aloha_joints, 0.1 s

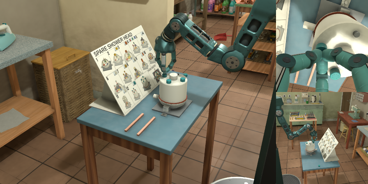R joints 34 13 112 -12 -87 -165, 406 -250 181, 0 0 -100, -60 80 0, 0, tips 0 -8 152, 7 4 151, -7 4 151. Torso joints 801. Base. Camera 725 985 766, -13 -87 -48, -99 17 -2
[0.600, 0.223, 1.960, -0.206, -1.517, -2.878, 0.00, 0.000, -0.008, 0.152, 0.007, 0.004, 0.151, -0.007, 0.004, 0.151, 0.801, 0.000, 0.000, 0.000]

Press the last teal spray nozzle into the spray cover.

[0.657, 0.238, 1.972, -0.185, -1.539, -2.896, 0.22, 0.000, -0.026, 0.153, 0.022, 0.013, 0.153, -0.022, 0.013, 0.152, 0.801, 0.000, 0.000, 0.000]
